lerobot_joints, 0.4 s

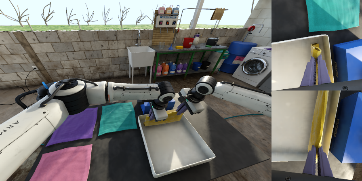R joints 78 56 -83 102 74 -76 -55, 528 -269 116, 26 6 -96, 94 21 27, 6. L joints 88 -7 -97 74 74 -85 5, 489 -92 115, 26 6 -96, 94 20 27, 6. Torso joints 387. Base. Head 0 37. Camera 157 0 570, 80 0 -60, 0 -100 0
{"right_j1.pos": 78.1, "right_j2.pos": 55.5, "right_j3.pos": -82.9, "right_j4.pos": 101.9, "right_j5.pos": 74.1, "right_j6.pos": -75.9, "right_j7.pos": -55.2, "right_grip.pos": 5, "left_j1.pos": 88.1, "left_j2.pos": -7.0, "left_j3.pos": -96.7, "left_j4.pos": 73.9, "left_j5.pos": 74.4, "left_j6.pos": -84.5, "left_j7.pos": 4.6, "left_grip.pos": 5, "t1.pos": 387.3, "forward.pos": 0.0, "left.pos": 0.0, "turn_left.pos": 0.0, "pan.pos": -0.1, "tilt.pos": 37.2}

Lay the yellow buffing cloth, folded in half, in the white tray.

{"right_j1.pos": 75.2, "right_j2.pos": 59.6, "right_j3.pos": -85.1, "right_j4.pos": 107.5, "right_j5.pos": 69.8, "right_j6.pos": -70.7, "right_j7.pos": -52.1, "right_grip.pos": 6, "left_j1.pos": 86.7, "left_j2.pos": -7.9, "left_j3.pos": -100.1, "left_j4.pos": 77.8, "left_j5.pos": 71.2, "left_j6.pos": -83.1, "left_j7.pos": 10.7, "left_grip.pos": 6, "t1.pos": 391.5, "forward.pos": 0.0, "left.pos": 0.1, "turn_left.pos": 0.0, "pan.pos": -0.1, "tilt.pos": 37.2}
